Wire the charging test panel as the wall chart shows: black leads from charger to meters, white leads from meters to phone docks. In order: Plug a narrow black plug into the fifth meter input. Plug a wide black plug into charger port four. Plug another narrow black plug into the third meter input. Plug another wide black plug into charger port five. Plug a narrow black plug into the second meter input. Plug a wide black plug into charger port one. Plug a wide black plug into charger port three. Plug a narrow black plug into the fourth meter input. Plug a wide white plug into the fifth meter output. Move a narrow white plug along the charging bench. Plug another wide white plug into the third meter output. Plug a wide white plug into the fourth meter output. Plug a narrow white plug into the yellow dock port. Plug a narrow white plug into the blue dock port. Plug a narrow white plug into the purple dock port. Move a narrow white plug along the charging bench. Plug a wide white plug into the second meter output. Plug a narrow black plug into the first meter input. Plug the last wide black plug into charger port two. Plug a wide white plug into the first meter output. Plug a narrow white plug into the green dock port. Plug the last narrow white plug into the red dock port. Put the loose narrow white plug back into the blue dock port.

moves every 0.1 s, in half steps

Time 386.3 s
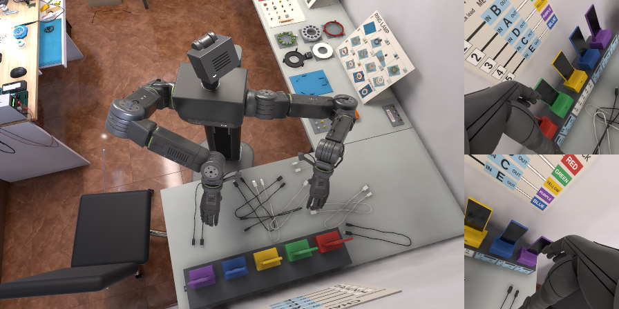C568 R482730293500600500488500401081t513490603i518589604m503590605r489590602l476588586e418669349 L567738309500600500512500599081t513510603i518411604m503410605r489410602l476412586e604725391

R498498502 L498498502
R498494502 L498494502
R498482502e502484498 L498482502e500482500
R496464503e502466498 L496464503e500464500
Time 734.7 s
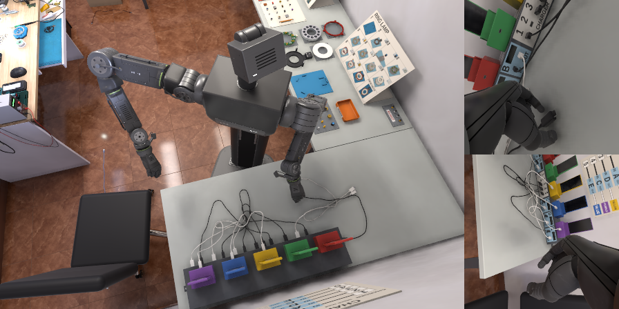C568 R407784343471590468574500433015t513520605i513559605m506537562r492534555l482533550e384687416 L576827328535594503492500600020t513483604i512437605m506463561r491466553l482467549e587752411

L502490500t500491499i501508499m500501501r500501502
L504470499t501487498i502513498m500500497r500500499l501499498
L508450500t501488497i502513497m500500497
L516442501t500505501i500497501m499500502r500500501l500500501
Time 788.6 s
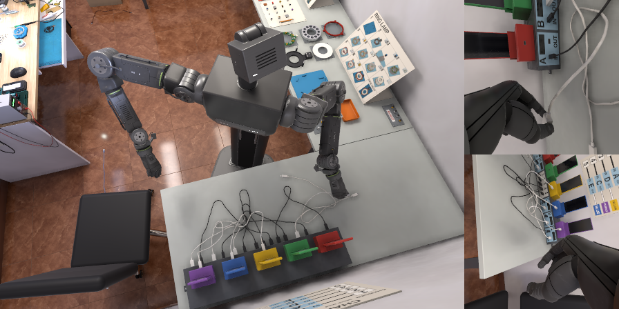C568 R407784343471590468574500433015t513520605i513559605m506537562r492534555l482533550e384687416 L623802323570570485521499598005t513473604i513449606m506462553r492464547l482465543e603733417

L441500467500570502500e529476492
L442504466500568502500e522488490
L447506470500566502500e522492486
L454508472500560502500e526492479
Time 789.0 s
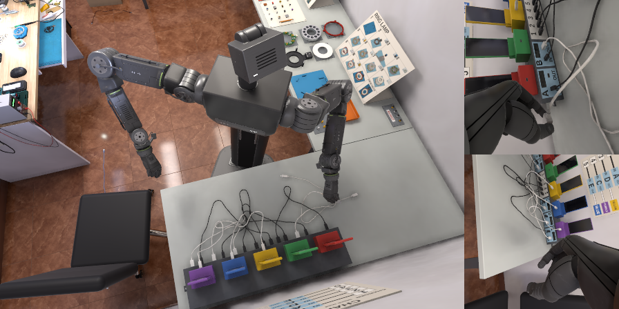C568 R407784343471590468574500433015t513520605i513559605m506537562r492534555l482533550e384687416 L612802317558571460557499582005t513473604i513449606m506462553r492464547l482465543e607730415

L456512472498558502500e536492466
L442524462498556500500
L429540451498558500500
L428554443500556500500
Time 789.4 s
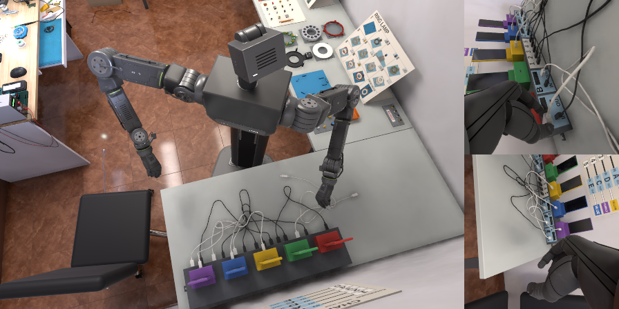C568 R407784344471590468574500433015t513520605i513559605m506537562r492534555l482533550e384687416 L602806311542571443581499558005t513473604i513449606m506462553r492464547l482465543e614730407

L444560442500552502500
L467554443500544502500
L490544447500534502500
L504536448502526500500
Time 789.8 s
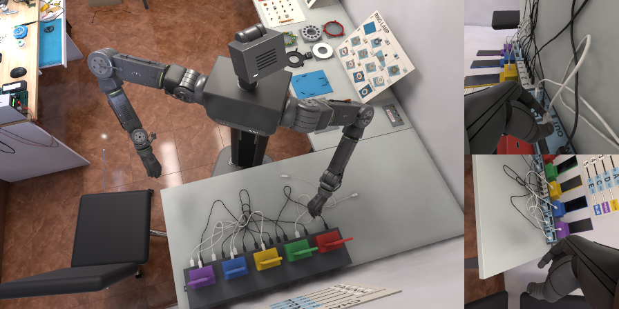C568 R407784343471590468574500433015t513520605i513559605m506537562r492534555l482533550e384687416 L594815302526570434593500536005t513473604i513449606m506462553r492464547l482465543e623732387

L512528455502522500500
L510518469
hold
Lt501490497i502511496
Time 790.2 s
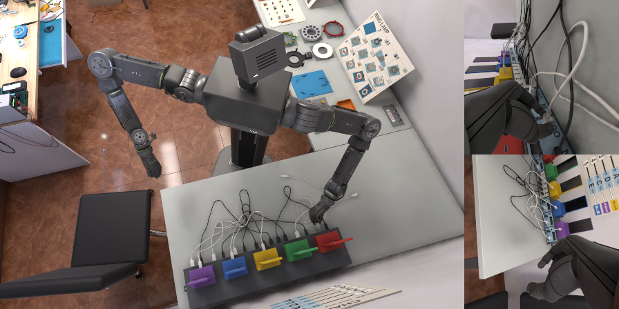C568 R407784343471590468574500433015t513520605i513559605m506537562r492534555l482533550e384687416 L595819294518571432597499525005t513473604i513449606m506462553r492464547l482465543e626731375

Lt500494499i501508498r499500501
Lt500493498m500500501
L500500500498500500500r500500502l501501501
L499502494494504499500m500500502
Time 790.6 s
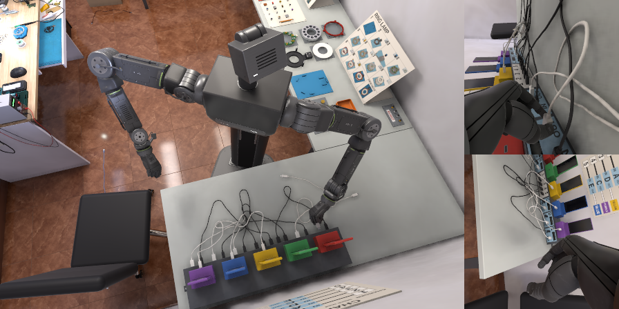C568 R407784343471590468574500433015t513520605i513559605m506537562r492534555l482533550e384687416 L595819294518571432597500525006t512474605i513449606m506462553r491464548l482465543e626731375

L496502491492508500500
L496500491492508500500
L499500494
L499500494
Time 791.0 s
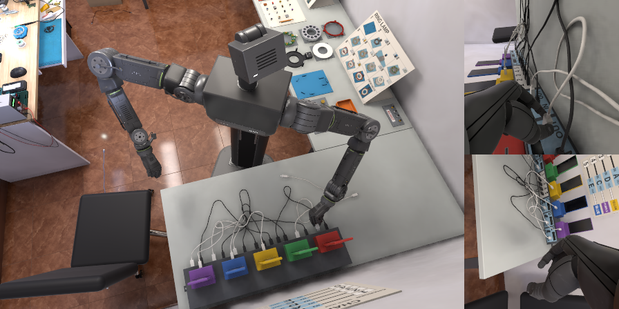C568 R407784343471590468574500433015t513520605i513559605m506537562r492534555l482533550e384687416 L595819293515568428598500521006t512474604i513449606m506462555r492464549l482466544e626733374

L498502492
L500502488
L500502488
L500502490
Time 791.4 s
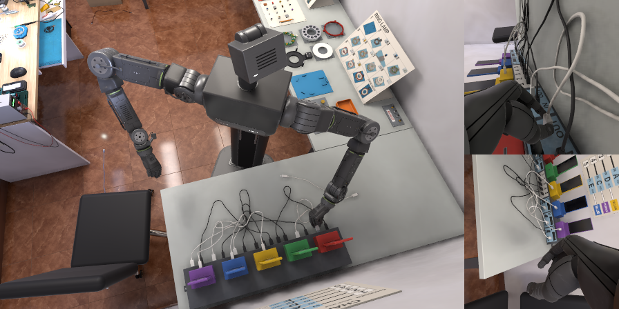C568 R407784343471590468574500433015t513520605i513559605m506537562r492534555l482533550e384687416 L595820291515568428598500521006t512474604i513449606m506462555r492464549l482466544e625733373

L500500492
hold
Lt501491498i502509497
L502500498t500490497i502511496m500500499r500500499
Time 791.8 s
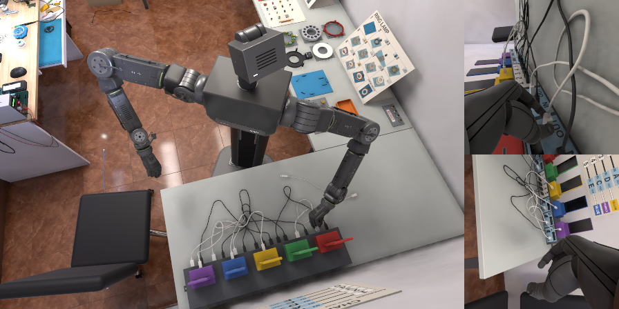C568 R407784343471590468574500433015t513520605i513559605m506537562r492534555l482533550e384687416 L595820290515568428598500521006t513474604i513449606m506462555r492464549l482466544e625734372

Lt500488497i502512496l500499499
Lt500486496i501513496m500500498
Lt501480493i503518493m500500499
L502498498t503470486i506529485
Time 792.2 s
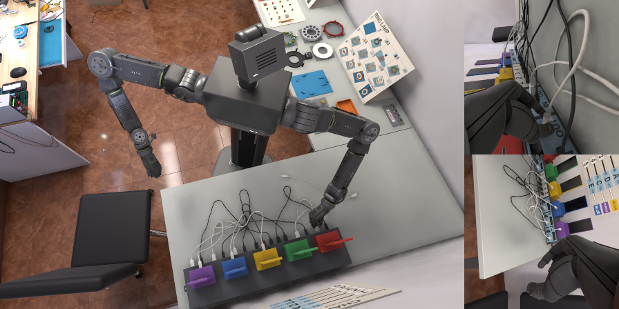C568 R407784343471590468574500433015t513520605i513559605m506537562r492534555l482533550e384687416 L595820290515568428598500521005t513473604i513449606m506462553r492464548l482465543e625734372

Lt504464480i508536478
L502498498i507536477
L502498498500500498500t504464480
L501498496r499500499
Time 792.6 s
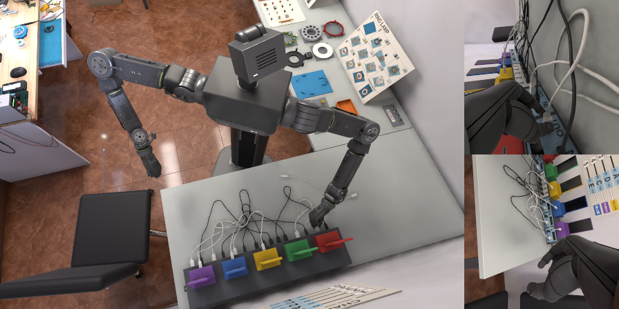C568 R407784343471590468574500433015t513520605i513559605m506537562r492534555l482533550e384687416 L595820290515568428598500521004t514472604i513449606m506462553r492464548l482465543e625733372

L503498493500502498500t504465480i508537476
L504498491500502498500
L504498489502504498500
L504500487501504496500
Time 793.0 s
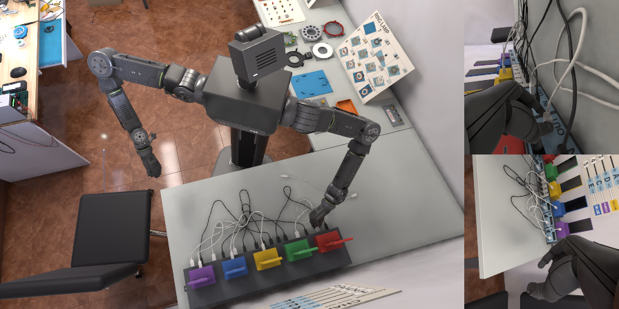C568 R407784344471590468574500433015t513520605i513559605m506537562r492534555l482533550e384687416 L595820290515568428598499520003t514471604i513449606m506462553r491464547l482465543e626733371

L505500485501504496500
L507500484501504496500
L507500482501504496500
L507500482499504496500
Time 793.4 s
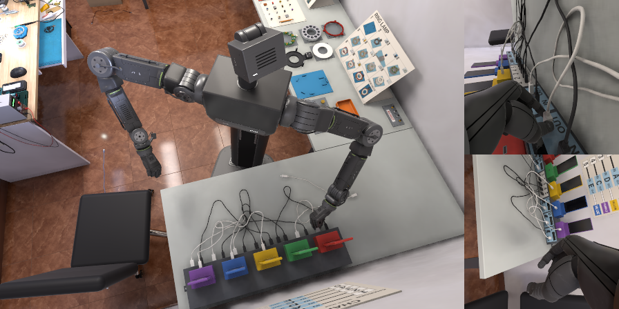C568 R407784344471590468574499433015t513520605i513559605m506537562r492534555l482533550e384687416 L596820288515568428598496517003t515471604i513448606m506462553r491464547l482465543e627732368

L507500482499504496500t502466481
hold
hold
hold
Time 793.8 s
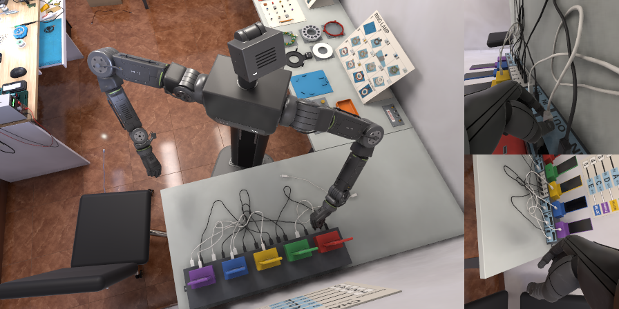C568 R407784344471590468574499433015t513520605i513559605m506537562r492534555l482533550e384687416 L596819288515568428599495516003t516471604i514448606m506462553r491464547l482465543e627731367

L502500491
L502500498
L498500502
L497498507t500466482
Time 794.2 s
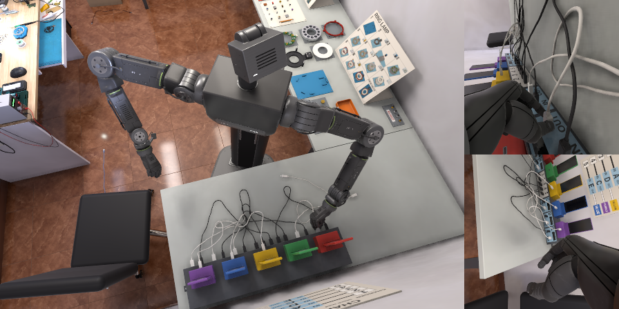C568 R407784343471590468574500433015t513520605i513559605m506537562r492534555l482533550e384687416 L596820288515568428599495516003t515471604i513449606m506462553r491464547l482465543e627731368

L497498507
hold
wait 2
Lt500481493i504521491
Lt501500500i500501500
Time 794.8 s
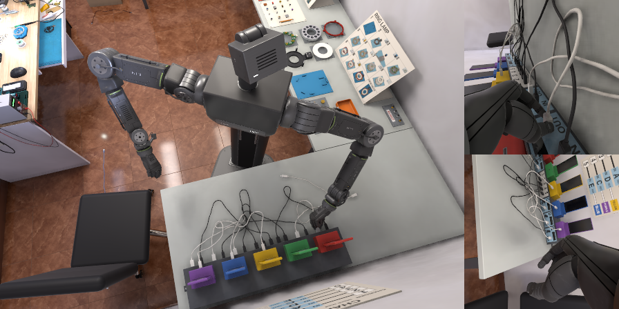C568 R407784343471590468574500433015t513520605i513559605m506537562r492534555l482533550e384687416 L595820289515568428599495516004t514472604i513449606m506462553r491464547l482465543e627731369

Lt500501500i500499500
Lt500501500i500498500
Lt500501499i500498499
Lt500502499i500498499
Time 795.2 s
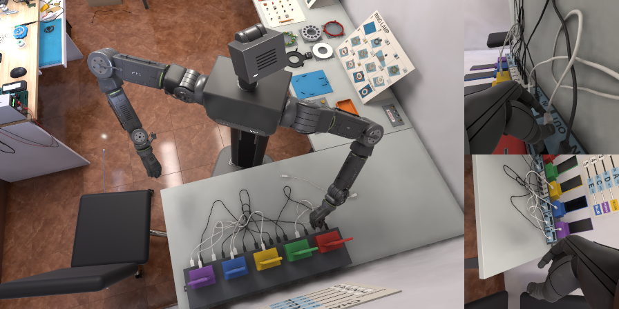C568 R407784343471590468574500433015t513520605i513559605m506537562r492534555l482533550e384687416 L595819289515568428599495516008t514475604i513446606m506462553r491464547l482465543e627731369

Lt499507499i500493499m500500502r500500502l500501502
Lt499506500i500495500m500502504r500501503l501502503
Lm500502506r500501506l501502505
Lm499501506l500500503
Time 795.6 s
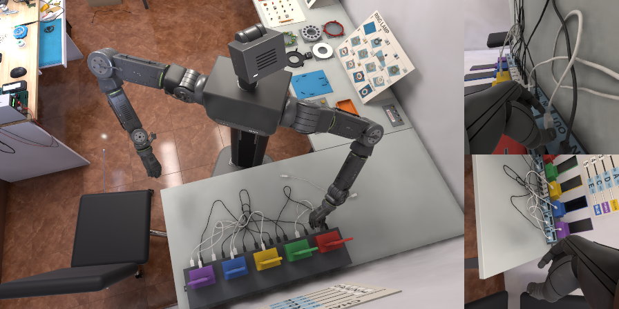C568 R407784343471590468574500433015t513520605i513559605m506537562r492534555l482533550e384687416 L595819289515568428599495516016t513481604i513441605m506464558r491465551l482467547e627731369

Lt499500500m499499505l500500503
Lr500500502
L500490512m500500502l501501502
L498474531m500500501l500500501
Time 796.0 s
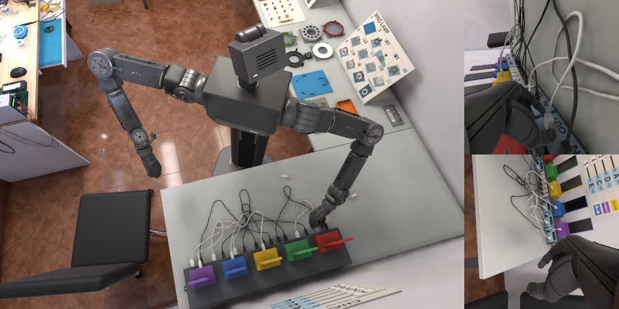C568 R407784343471590468574500433015t513520605i513559605m506537562r492534555l482533550e384687416 L595819289515568428599495516016t512481604i513441605m505463562r491465554l482467549e627731369

L499462547500494500500r500500501l500500501
L507458556500482500500
L525464554500466500500r500501501
L544474550500448502500
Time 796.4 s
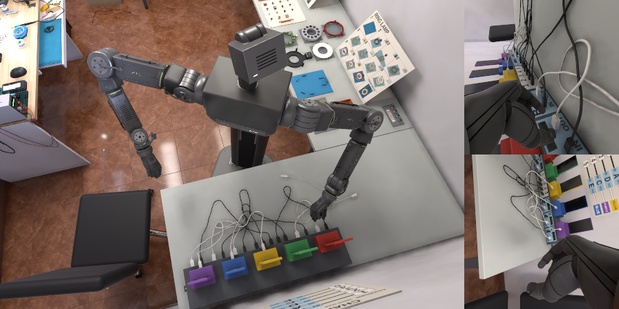C568 R407784343471590468574500433015t513520605i513559605m506537562r492534555l482533550e384687416 L596813298521568430597495524016t512481604i513441605m505464562r491466555l482467550e627727381

L560484545498438502500
L570492545498430502500
L570496543498430502500
L567498540500428502500
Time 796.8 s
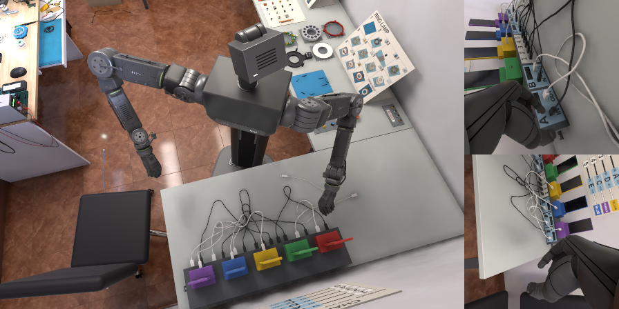C568 R407784343471590468574500433015t513520605i513559605m506537562r492534555l482533550e384687416 L610811307547569445578496562016t512481604i513441605m505464562r491466555l482467550e616733401

L562498535500430502500
L561500533498428502500
L561500533498428500500
L561502533498428500500e356582516
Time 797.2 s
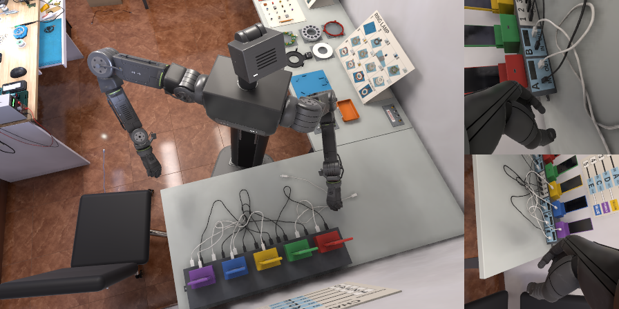C568 R407784343471590468574500433015t513520605i513559605m506537562r492534555l482533550e384687416 L621810313565569468546498589016t512481604i513441605m505464562r491466555l482467550e596745412

L561502533498430500500e362580492
L561502531498430502500e379572475
L570504535498430502500e412558466
L586506544498430502500e454538464
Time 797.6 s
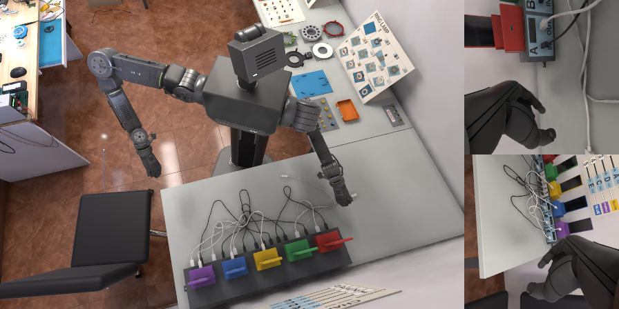C568 R407784343471590468574500433015t513520605i513559605m506537562r492534555l482533550e384687416 L631811319571570492512499599016t512481604i513441605m505464562r491466555l482467550e576757410

L591514547498434500500e483528465
L581524539498440498500e490528457
L556538524498448498500e482536449
L531550510498458498500e477538443
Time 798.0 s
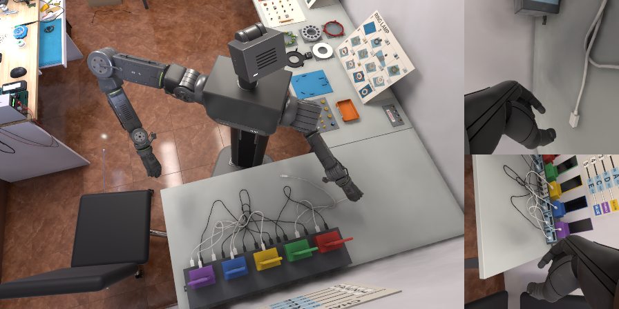C568 R407784343471590468574500433015t513520605i513559605m506537562r492534555l482533550e384687416 L644814327569571517476500597016t512481604i513441605m505464562r491466555l482467550e574761404

L512548500500470500500e478530451
L504530497e488518468
Le495508485
L500504500500498500500
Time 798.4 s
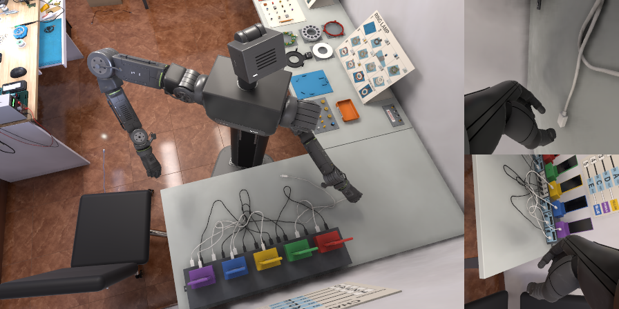C568 R407784343471590468574500433015t513520605i513559605m506537562r492534555l482533550e384687416 L646820328566571526464500593016t512481604i513441605m505464562r491466555l482467550e571765398

hold
hold
hold
L502500498
hold
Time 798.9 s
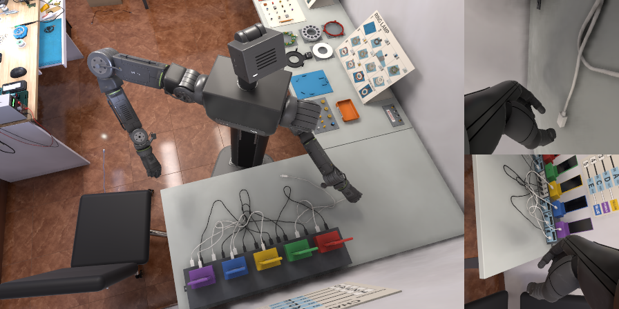C568 R407784343471590468574500433015t513520605i513559605m506537562r492534555l482533550e384687416 L646820328566571526463500593016t512481604i513441605m505464562r491466555l482467550e571765397

L503500495
hold
hold
hold
hold
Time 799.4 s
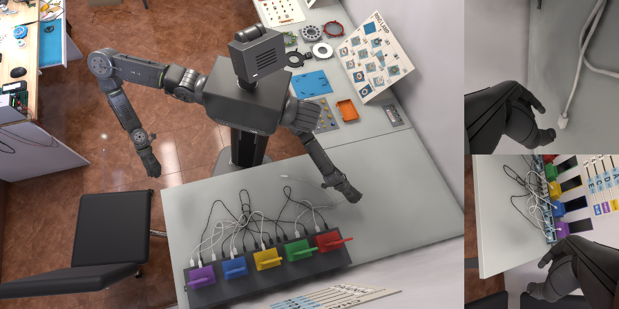C568 R407784343471590468574500433015t513520605i513559605m506537562r492534555l482533550e384687416 L646820327566571526464500593016t512481604i513441605m505464562r491466555l482467550e571766397

L505516503500502500500
L505532507
L506544509
L503542506e504502491
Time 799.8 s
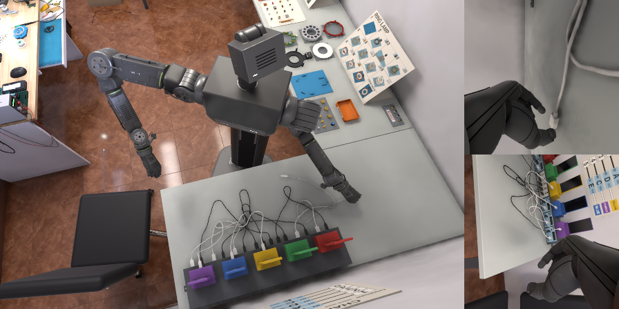C568 R407784343471590468574500433015t513520605i513559605m506537562r492534555l482533550e384687416 L647825328566570525464500593016t512481604i513441605m505464562r491466555l482467550e571766396

L502528502
L502514500
hold
hold
hold
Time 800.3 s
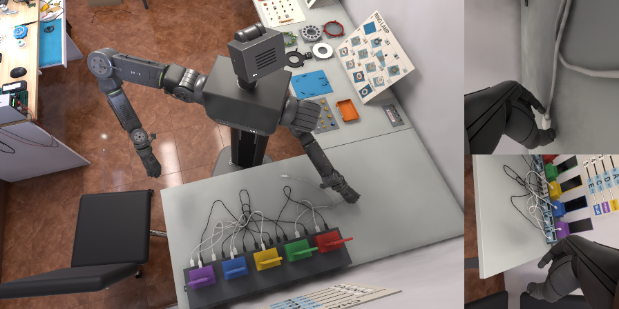C568 R407784343471590468574500433015t513520605i513559605m506537562r492534555l482533550e384687416 L647828328566570525464500593016t512481604i512441605m505464562r491466555l482467550e571766395

L502500500t501498501i500503500
Lt500496500i500505500
hold
Lt500495500i500506500
Lt501496500i501506500
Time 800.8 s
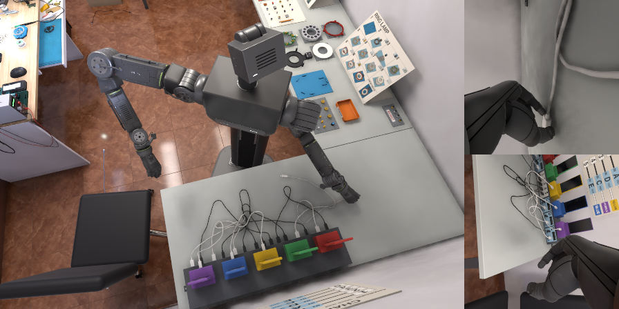C568 R407784343471590468574500433015t513520605i513559605m506537562r492534555l482533550e384687416 L647828328566571525464500593011t512477604i512444605m505464562r491466555l482467550e572766395

Li501506500
L502500502t500496500i501507500
Lt500496500i501507500
Lt500496500i501507499
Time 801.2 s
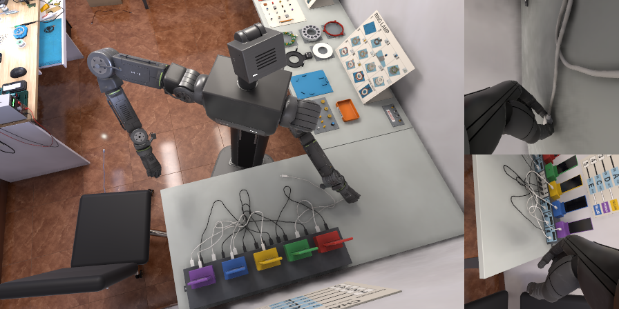C568 R407784343471590468574500433015t513520605i513559605m506537562r492534555l482533550e384687416 L647827328566570525464500593004t513473605i513450606m505464562r491466555l482467550e572766395

Lt500497499i501506498
Lt501492497i502510496m500500498r500500498l501500499
Lt501490497i502510496m500500497l501500498
Lt501494498i501506498r500500497
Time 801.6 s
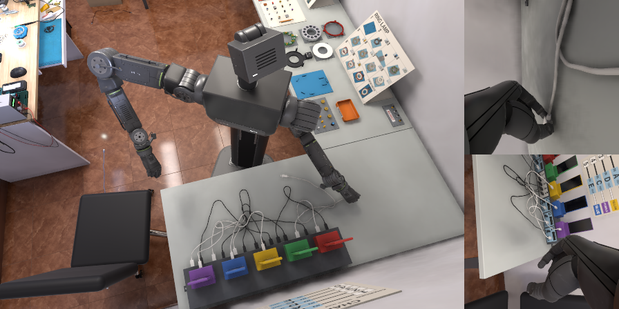C568 R407784343471590468574500433015t513520605i513559605m506537562r492534555l482533550e384687416 L647827328566570525464500593003t513473604i514452606m505463561r491466554l482467549e572766395

L500496500t501492498i501508497m500500497l500500498
L496476499t501494498i501507498m500500497r500500498l500500498
L485452495500504500500i501506498r500500498
L458438484500522500500m500500498l500500498
